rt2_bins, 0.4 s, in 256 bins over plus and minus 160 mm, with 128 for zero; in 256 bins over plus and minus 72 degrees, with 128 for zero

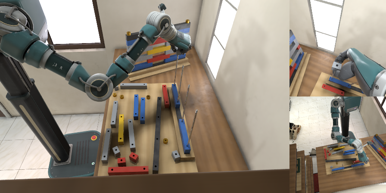R 695 -60 294, 7 42 -91, 99 -17 0, 17, tips 15 30 124, 24 61 126, 6 62 125, -10 43 56, -22 41 51. Base. Camera 417 -797 743, 11 71 -70, 99 -17 -2

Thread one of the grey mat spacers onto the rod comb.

0 127 129 113 128 129 127 249 128 128 128 128 128 128 128 128 128 128 128 128 128 128 128 128 128 128
